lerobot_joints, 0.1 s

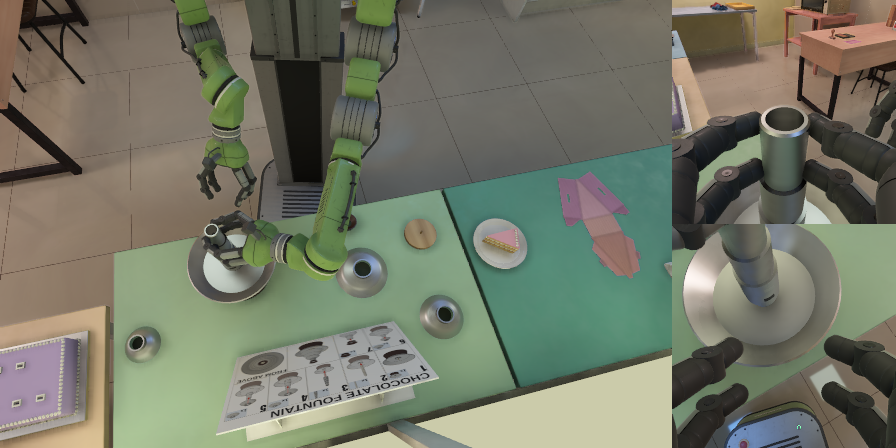R joints -24 -53 61 108 125 113 -93, 400 -145 1012, 48 -13 -87, -27 -96 0, 54, tips 19 -35 146, 18 35 146, -18 35 146, -18 -35 147. L joints -12 20 35 35 113 -116 37, 528 -141 1062, -26 -93 -27, -96 28 -1, 24, tips 18 20 147, 18 -20 146, -18 -20 146, -18 21 146. Torso joints 802. Base. Camera 829 100 1820, -40 2 -92, -1 100 3
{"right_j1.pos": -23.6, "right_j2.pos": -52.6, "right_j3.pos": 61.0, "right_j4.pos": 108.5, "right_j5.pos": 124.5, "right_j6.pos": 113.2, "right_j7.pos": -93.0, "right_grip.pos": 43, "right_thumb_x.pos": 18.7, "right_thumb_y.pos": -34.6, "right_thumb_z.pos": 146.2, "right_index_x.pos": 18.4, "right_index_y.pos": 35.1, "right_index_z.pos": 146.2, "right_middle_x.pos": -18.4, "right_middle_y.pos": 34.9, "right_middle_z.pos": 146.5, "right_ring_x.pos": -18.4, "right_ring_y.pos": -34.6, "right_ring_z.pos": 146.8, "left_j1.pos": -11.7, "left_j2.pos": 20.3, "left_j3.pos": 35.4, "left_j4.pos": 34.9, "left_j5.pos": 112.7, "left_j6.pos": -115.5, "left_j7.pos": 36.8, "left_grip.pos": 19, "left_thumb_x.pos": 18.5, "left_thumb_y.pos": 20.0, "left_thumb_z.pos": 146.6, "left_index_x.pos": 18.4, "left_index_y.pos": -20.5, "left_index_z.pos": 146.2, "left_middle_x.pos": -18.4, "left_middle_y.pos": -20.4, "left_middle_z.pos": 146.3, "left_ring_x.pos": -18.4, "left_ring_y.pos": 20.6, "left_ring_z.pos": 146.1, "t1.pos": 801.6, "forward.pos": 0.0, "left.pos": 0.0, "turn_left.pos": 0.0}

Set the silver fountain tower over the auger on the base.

{"right_j1.pos": -23.6, "right_j2.pos": -52.6, "right_j3.pos": 61.0, "right_j4.pos": 108.5, "right_j5.pos": 124.5, "right_j6.pos": 113.2, "right_j7.pos": -93.0, "right_grip.pos": 42, "right_thumb_x.pos": 18.7, "right_thumb_y.pos": -34.8, "right_thumb_z.pos": 146.2, "right_index_x.pos": 18.4, "right_index_y.pos": 35.1, "right_index_z.pos": 146.2, "right_middle_x.pos": -18.4, "right_middle_y.pos": 34.6, "right_middle_z.pos": 146.4, "right_ring_x.pos": -18.4, "right_ring_y.pos": -34.3, "right_ring_z.pos": 146.7, "left_j1.pos": -11.7, "left_j2.pos": 20.9, "left_j3.pos": 33.9, "left_j4.pos": 34.2, "left_j5.pos": 112.1, "left_j6.pos": -114.7, "left_j7.pos": 35.0, "left_grip.pos": 8, "left_thumb_x.pos": 18.4, "left_thumb_y.pos": 8.1, "left_thumb_z.pos": 142.8, "left_index_x.pos": 18.4, "left_index_y.pos": -4.3, "left_index_z.pos": 140.6, "left_middle_x.pos": -18.4, "left_middle_y.pos": -3.4, "left_middle_z.pos": 140.7, "left_ring_x.pos": -18.4, "left_ring_y.pos": 3.7, "left_ring_z.pos": 140.1, "t1.pos": 801.6, "forward.pos": -0.1, "left.pos": -0.1, "turn_left.pos": 0.0}
